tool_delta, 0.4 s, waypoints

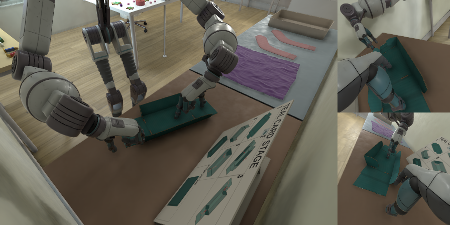R -137 557 391, -2 100 6, 95 0 32, 49, tips 21 10 153, 21 106 155, 8 54 93. L 106 580 596, 2 100 0, 86 -2 51, 82, tips 23 10 152, 22 -131 152, 9 -54 93. Base. Camera 596, 1 71 71, 100 -2 0

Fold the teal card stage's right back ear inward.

R550532505500500500501t501500500i500500500m500500500 L501504515496501500485t501497500i500506501m500500500 B500500500
